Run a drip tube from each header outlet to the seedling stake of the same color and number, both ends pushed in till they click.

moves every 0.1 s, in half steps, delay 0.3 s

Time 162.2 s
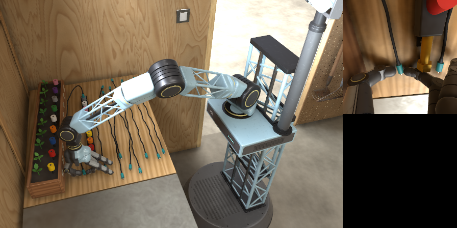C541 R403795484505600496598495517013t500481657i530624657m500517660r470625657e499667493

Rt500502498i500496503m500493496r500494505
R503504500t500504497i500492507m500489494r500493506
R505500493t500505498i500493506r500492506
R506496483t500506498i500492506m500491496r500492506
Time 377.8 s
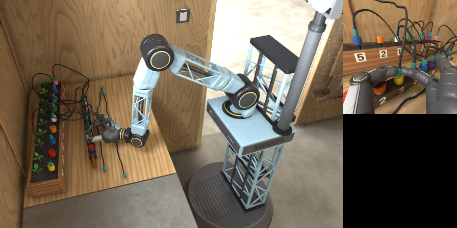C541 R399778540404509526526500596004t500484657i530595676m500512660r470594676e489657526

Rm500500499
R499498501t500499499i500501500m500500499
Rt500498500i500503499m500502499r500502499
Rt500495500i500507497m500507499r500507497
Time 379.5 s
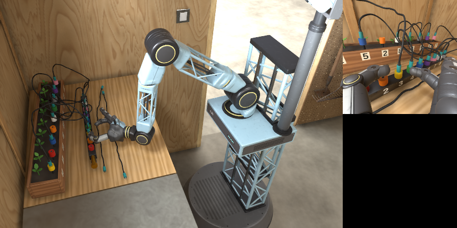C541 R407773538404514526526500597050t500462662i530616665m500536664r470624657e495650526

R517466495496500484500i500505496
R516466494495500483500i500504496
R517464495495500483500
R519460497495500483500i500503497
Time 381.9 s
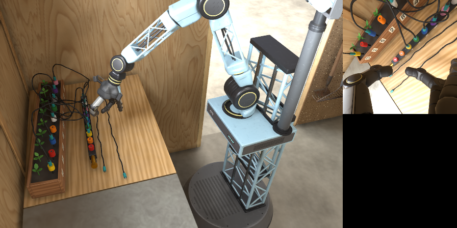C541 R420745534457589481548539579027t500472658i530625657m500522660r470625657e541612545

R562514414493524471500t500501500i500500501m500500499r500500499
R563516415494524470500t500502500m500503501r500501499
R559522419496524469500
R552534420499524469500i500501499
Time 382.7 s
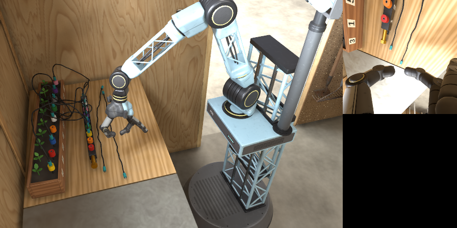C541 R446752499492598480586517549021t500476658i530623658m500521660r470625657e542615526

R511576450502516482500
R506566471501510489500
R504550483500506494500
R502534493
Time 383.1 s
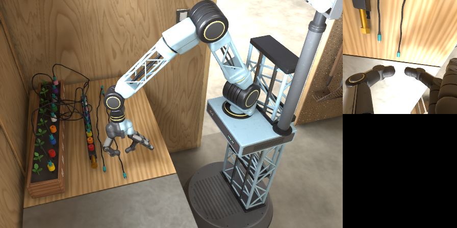C541 R450765486506598482593501536021t500477657i530623659m500521660r470624657e534622516

R501520499499500499500
hold
hold
hold
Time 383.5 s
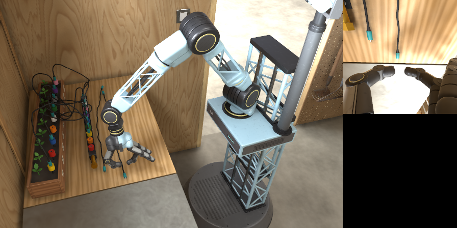C541 R451776482511598483595495530021t500477657i530623659m500521660r470624657e526629509

hold
R496522501500498500500
R493544501501496501500
R492562500501494501500
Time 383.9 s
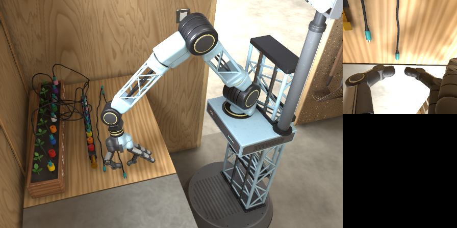C541 R452777482511598482595494531021t500477657i530623659m500521660r470624657e526629510

R494566500500494500500
R496558501500496500500
R497544500
R499526501
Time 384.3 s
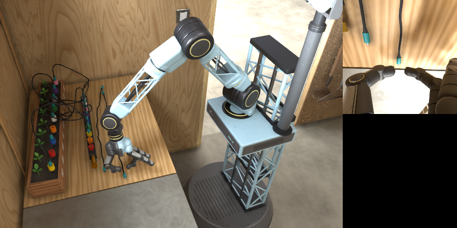C541 R450787482511598483594495534021t500477657i530623659m500521660r470624657e519635507

R500514500
R500508500t500500501
hold
R501506501t500500502i500502498m500498500
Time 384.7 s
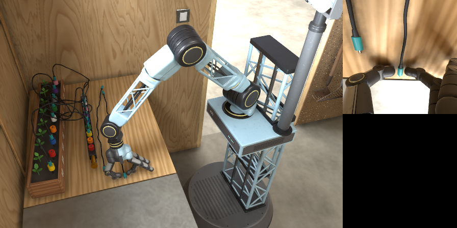C541 R450795482512598484594495535020t500477657i530623659m500521660r470624657e516639505

Rt500503502m500495500
hold
Rt500503501m500495500
Rt500503501m500495500
Rm500495500
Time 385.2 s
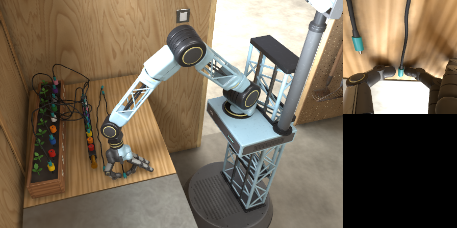C541 R449795482511598483594495535016t500479657i530622659m500518660r470624657e516639505

Rt500499501m500500501
Rt500507496i500501499m500486492r500497503
Rt500516491i500497502m500473481r500493506
R503506500t500522485i500494505m500465471r500493506
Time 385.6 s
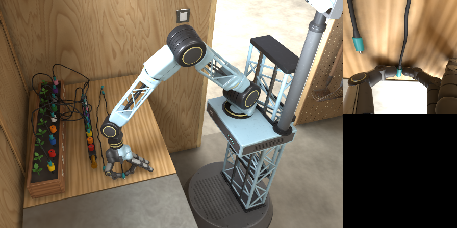C541 R449795482511598483594495535009t500481657i530622659m500514660r470624657e516639505

Rt500522486i500492506m500467474r500492506
Rt500524485i500492506m500466473r500492506
R500504500499500501500i500491506r500492506
Ri500492506r500492505
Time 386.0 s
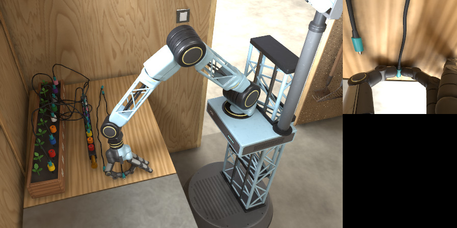C541 R450795482512598484594495535005t500482656i530619662m500511658r470618662e516639505

Rm500465472r500492505
Ri500493505r500492505
R499498499r500492505
R499486499
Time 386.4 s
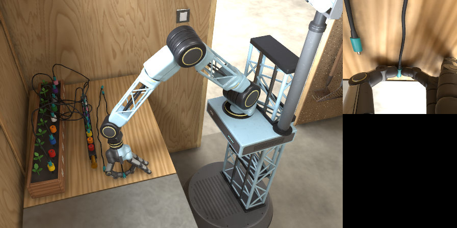C541 R450795482513598484594493535005t500484656i530615665m500512659r470610669e516639505

R501468499
R507448502497498503500
R521422505497494503500t500520487i500501500m500468476r500499500
R538404509496488501500t500517490i500499501m500472481r500496502
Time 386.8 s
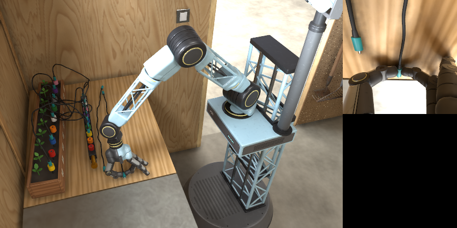C541 R450793482513598484594493535005t500484656i530608670m500512659r470600675e517637506

R553398511494484503500t500514492i500498501m500476485r500494502
R559400514494482503500i500499501m500477485r500496502
R564404514494482500500t500516490m500474482r500498500
R566406513494480500500t500519488i500501499m500471479r500499500
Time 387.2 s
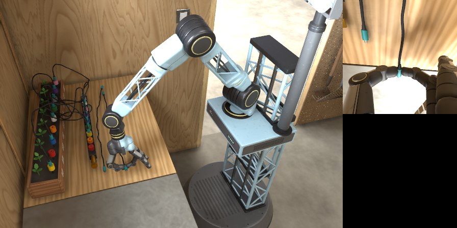C541 R455776483512598482591496540005t500483657i530605672m500512659r470597676e530625513

R569406513494480500500t500521486i500502498m500468475
R570406512494480500500t500523484i500501499m500465471r500501499
R569406510493480498500i500498501
R566406510492480500500i500495502
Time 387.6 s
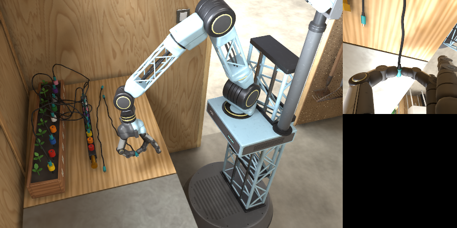C541 R469756486512597480585500552005t500483657i530604673m500512659r470593677e548613526

R565404509492482500500i500496502
R565402509492482500500i500496502
R562402508492480500500i500496502m500465472
R559402511493480501500
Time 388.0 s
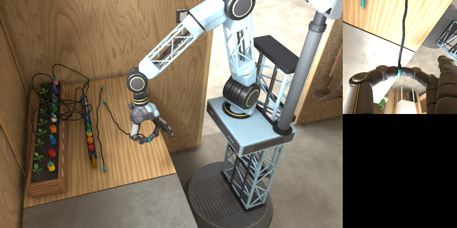C541 R481739488514596476578504562005t500484657i530602673m500512659r470594676e561607536

R557398515493480504500
R550398522493478507500
R532404533492476512500i500498501
R508414539495474518500
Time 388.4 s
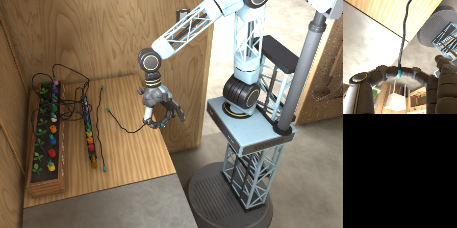C541 R496716490516595472568510573005t500484657i530597676m500512659r470594676e583602556

R467442541496474525500
R429472538497476530500
R402502530497482530500
R393516522499486528500
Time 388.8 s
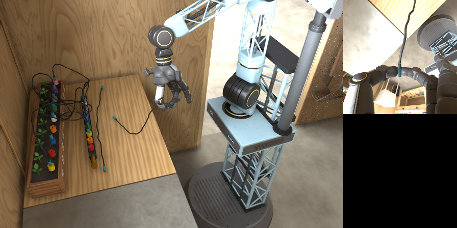C541 R501696497510595470552521583005t500484657i530596676m500512659r470594676e595603567

R392526518502490528500
R389532515502492528500
R390536516503494527500
R392540518504496529500
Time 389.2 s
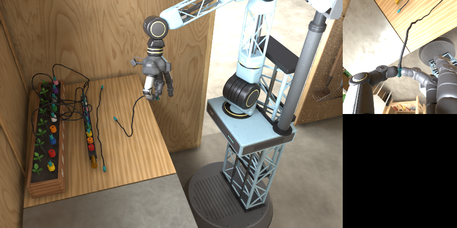C541 R483696502496595469537530588005t500484657i530595676m500512659r470594676e591602564

R393542519507498529500
R394542521507498529500
R394544521507500529500
R396548522510500529500
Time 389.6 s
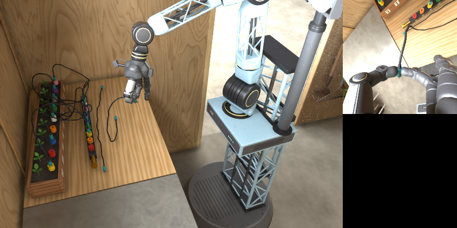C541 R458704506478593471525534591005t500484657i530595676m500512659r470594676e577603553

R398548525511502530500
R400550527513502532500
R400550527514504533500
R400550524515504535500
